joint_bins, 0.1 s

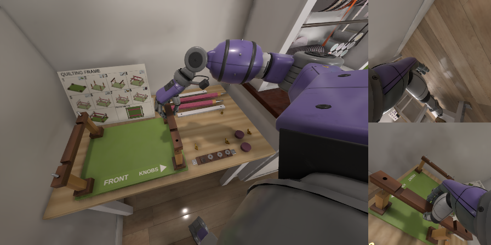R joints 86 73 -65 113 101 -58 -33, 444 -226 969, 1 1 -100, 42 91 1, 22, tips 15 27 124, 24 64 125, 6 64 126, -10 43 56. L joints 15 27 -96 34 96 -33 76, -195 247 483, -65 -65 -40, 31 -70 64, 96, tips 15 12 123, 21 -106 124, 4 -106 125, -13 -107 122. Torso joints 443. Base. Head -40 50. Camera 141 -50 1323, 49 -42 -76, -64 -76 0

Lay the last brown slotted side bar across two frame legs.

127 128 128 128 128 129 128 19 128 128 128 128 128 128 128 128 128 128 128 128 128 128 128 128 128 128 128 255 128 128 128 128 128 128 128 128 128 128 128 128 128 128 128 128 128 128
